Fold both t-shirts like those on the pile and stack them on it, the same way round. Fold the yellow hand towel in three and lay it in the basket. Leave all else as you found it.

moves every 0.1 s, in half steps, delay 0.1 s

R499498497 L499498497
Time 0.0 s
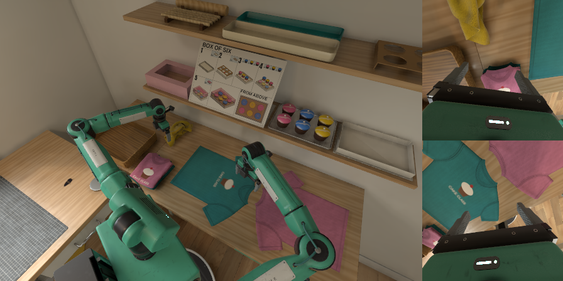C548 R540713375499600499560500420110e573671289 L429732468499600499561500421110e348673422

B501498501
B502492503
B504484507
B507475511
L503494492 B510467515
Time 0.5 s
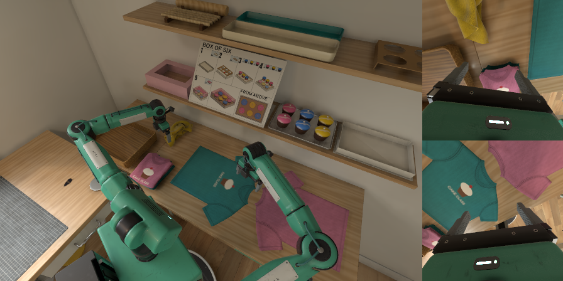C548 R542713375500600499561499421110e576671288 L430732466500600499562499421110e349673419

B512459518
B513453521
B515447523
R499498496 B517441525
B519437528
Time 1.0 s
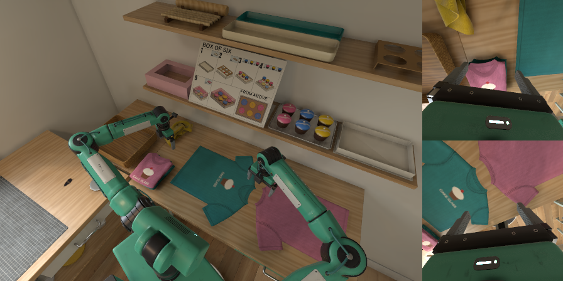C548 R556713368499600499567500426110e594671284 L437732450500600499567499426110e359673400

B520433530
B520431530
B520429531
B521429531
B521429531
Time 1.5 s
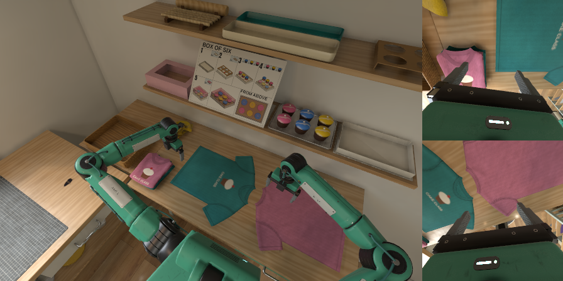C548 R577713359499600499574500433110e623671281 L450732428500600499575499434110e377673371

B521431530
B520433530
B519437528
B517441526
B515447523
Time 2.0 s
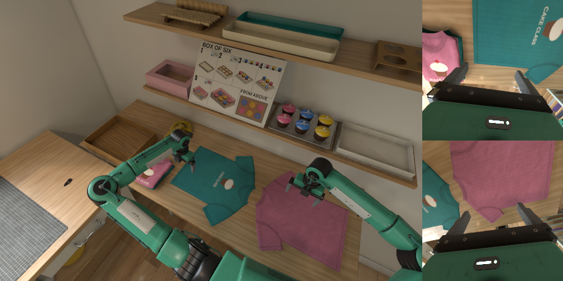C548 R598713353499600499581500442110e653671280 L465732409500600499582500442110e399673343

B513453521
B511460518
B510467515
B507475511
B505483507
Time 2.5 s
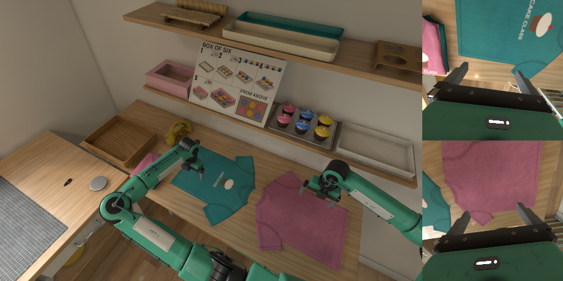C548 R612713351500600499585500447110e672671282 L475731397500600499585500448110e414673326

B502491503
hold
hold
hold
hold
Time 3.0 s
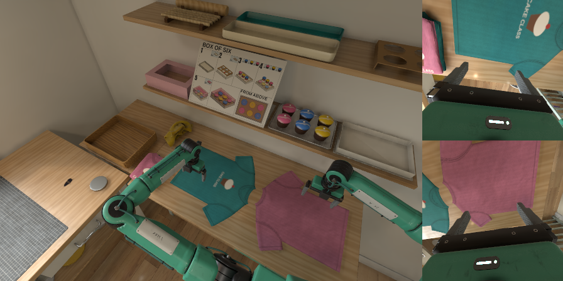C548 R613713350500600499585500448110e676671282 L476732396500600499586499448110e418673323

hold
hold
hold
hold
R501496498 L499496496
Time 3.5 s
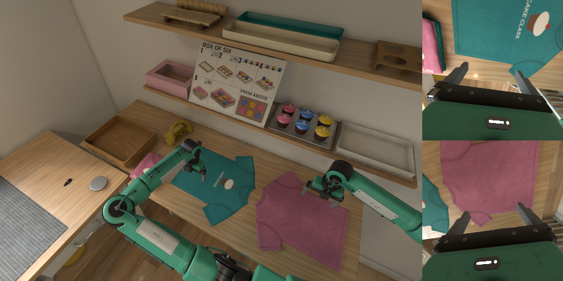C548 R614713350500600499585500448110e676671282 L476732396500600499586499448110e418673323

R501488496e499490502 L501486496e501494504
R501472496e499476502 L501470496e501478504
R501456496e497460503 L501456498e503464505
R501446496e495456503 L499446496e503462505
R499448496e497458503 L499448496e501464504
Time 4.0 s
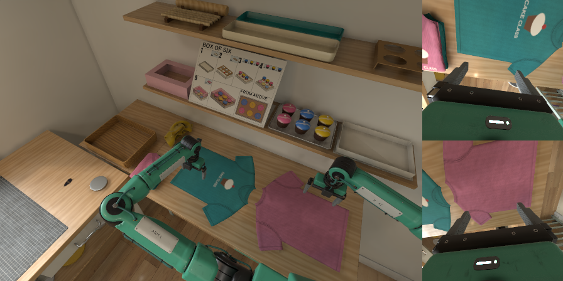C548 R614707350500600499585500448110e676666282 L476725396500600499586499448110e418668323

R499452497e497458503 L499452496e501462504
R501458498e499458504 L501458498e503462505
R501458496e499460504 L501456498e503462505
R501456496e499460502 L501454496e501462504
R501456496e497458503 L499454496e501462504
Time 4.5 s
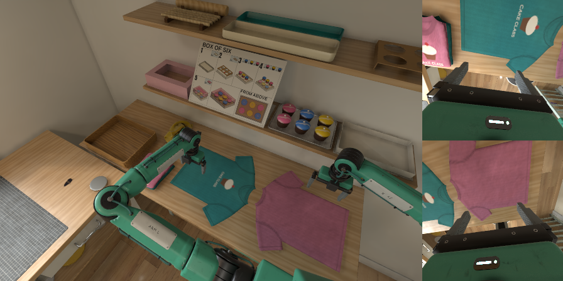C548 R614695350500600499585500448110e676654282 L476713396500600499586499448110e418657323

R501460496e499460504 L499460496e501464504
R499474496e501470504 L499474496e501468504
R501488498 L501488496
hold
hold
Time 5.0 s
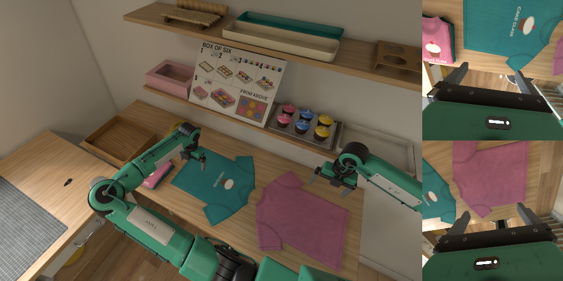C548 R614689350500600499585500448110e676646282 L476707396500600499586499448110e418648323

hold
hold
hold
L499498497
L497500501
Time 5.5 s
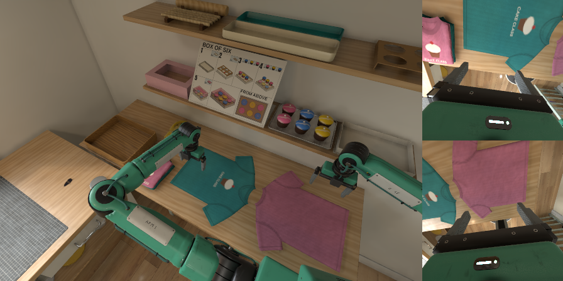C548 R614688350500600499585500448110e676646282 L476707396500600499586499448110e418648323

L494506506499502497500e497526509
L491510509e496540513
L489516513497502495500e497548516
L492522516497504495500e498554518
L497530520496506492500e501564523
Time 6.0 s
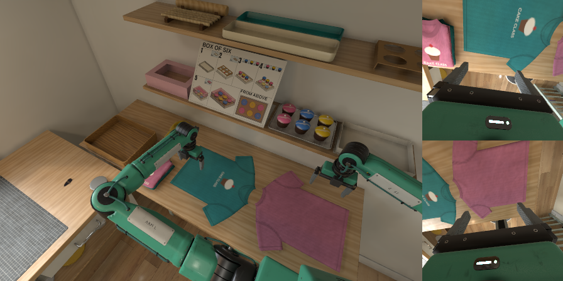C548 R614689351500600499585500448110e676646282 L474710399503600497585496447110e417654325

L504538525496508492500e505572529
L514550528495510490500e513580538
L526560530494512487500e520584542
L541570530492516485500e527590545
L554576533494518485500e536586550
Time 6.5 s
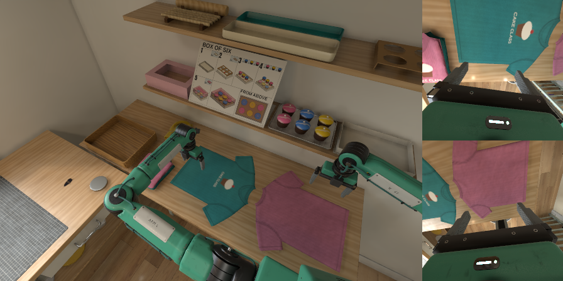C548 R614688351500600499585500448110e676646282 L478723407512599492579485440110e419671332

L569578533495522484500
L584576532495524484500e559582557
L598580528494526485500e572582562
L611574528496530486500e584574564
L625570525497532489500e596566566
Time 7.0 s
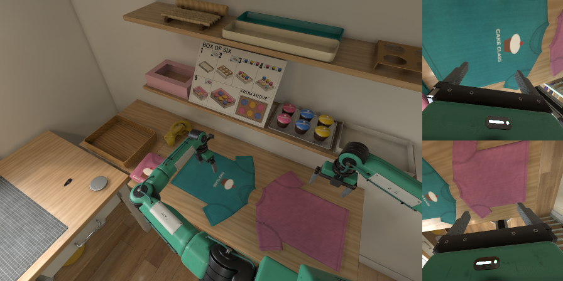C548 R614689351500600499585500448110e676646282 L498744416523596482561472426110e432692346

L634562521501534490500e605554564
L642552516503538492500e615546561
L648540511504540493500e623534560
L652530506506540496500e629522555
L652520504507540498500e635506551
